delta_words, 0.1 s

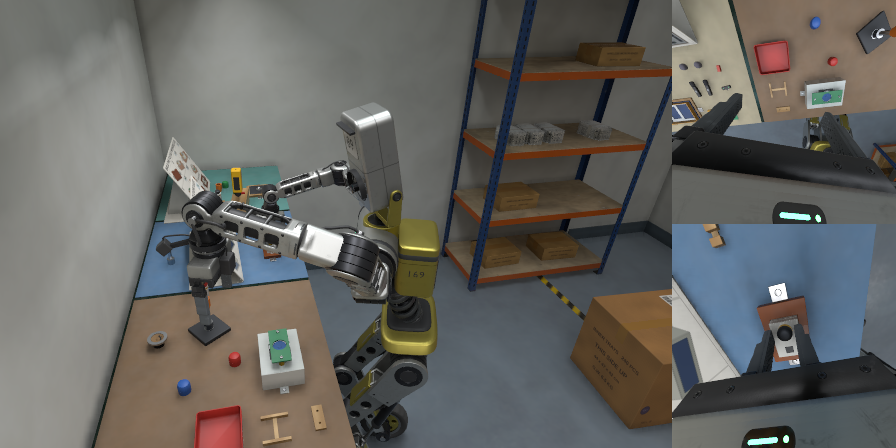R -251 945 1531, -6 100 0, 97 5 22, 29. L -239 594 725, 0 100 0, 13 0 99, 110. Base. Camera 991, 1 49 87, 100 -2 0

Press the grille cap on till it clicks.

R right 5 up 25 near 2 tipaway 0 open 31 L right 0
